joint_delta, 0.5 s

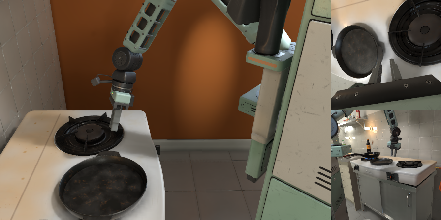R joints -19 43 18 110 21 21 -46, 613 216 926, -5 36 -93, 83 -50 -24, 23. Torso joints 735. Camera -111 766 1517, 58 -64 -51, -73 -68 2

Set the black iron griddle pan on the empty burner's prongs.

R476599547385455521436500
